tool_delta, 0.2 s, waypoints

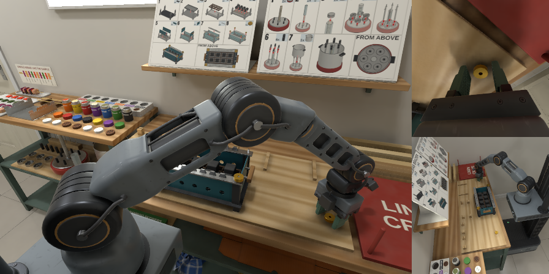R 336 529 427, 0 100 0, 42 0 -91, 44. Base. Camera 560, -1 52 85, 100 3 0

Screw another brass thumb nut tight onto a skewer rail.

R500500502 B500500500
